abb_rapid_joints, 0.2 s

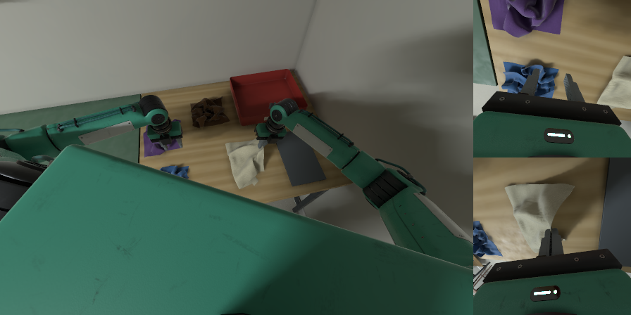R joints 49 12 -71 79 62 -82 30, 546 51 98, -13 23 -96, 47 -84 -26, 2. L joints 12 66 -37 118 58 -82 70, 413 391 130, -1 1 -100, 50 -87 -1, 50. Torso joints 788. Base. Head 18 62. Camera 116 23 779, 44 14 -88, 31 -95 0
T_ROB_R: MoveAbsJ [49.3,11.8,-71.1,79.1,62.5,-81.8,30.2], vmax, fine, tool0;
T_ROB_R: g_MoveTo 1.7;
T_ROB_L: MoveAbsJ [12.1,66.2,-36.8,118.0,57.9,-82.5,70.2], vmax, fine, tool0;
T_ROB_L: g_MoveTo 49.8;
Set_torso [787.8];
Set_base [0.0,0.0,0.0];
Set_head [18.0,62.0];

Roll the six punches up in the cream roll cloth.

T_ROB_R: MoveAbsJ [48.9,12.7,-70.6,78.3,63.0,-81.0,28.4], vmax, fine, tool0;
T_ROB_R: g_MoveTo 0.0;
Set_head [17.9,62.0];
